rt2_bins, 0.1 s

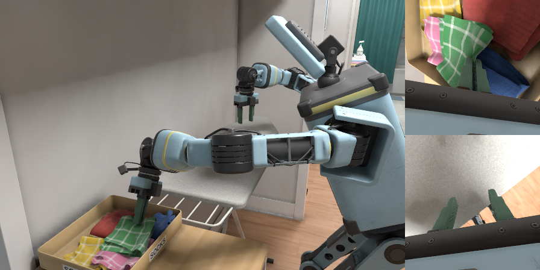R 430 -300 1035, -1 1 -100, -62 -79 0, 56. L 610 422 919, 6 51 -86, -8 -86 -51, 4. Base. Camera 179 1155 1466, 29 -90 -33, -95 -30 -1

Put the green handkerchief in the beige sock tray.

0 128 128 128 128 128 128 126 127 127 129 128 128 128 204 128 128 128
